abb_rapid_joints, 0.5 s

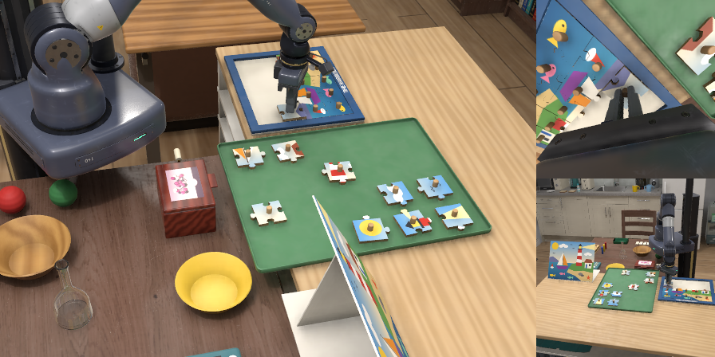R joints -71 60 76 0 44 -141, 224 486 39, 0 0 -100, 54 -84 0, 11. Torso joints 584. Base. Camera 1191 -486 1011, -55 51 -66, 66 75 3
MoveAbsJ [-71.3,60.1,76.1,0.2,43.8,-141.5], vmax, fine, tool0;
g_MoveTo 10.6;
Set_torso [583.8];
Set_base [0.0,0.0,0.0];

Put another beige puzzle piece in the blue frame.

MoveAbsJ [-71.3,61.3,75.8,0.2,42.9,-141.5], vmax, fine, tool0;
g_MoveTo 0.0;
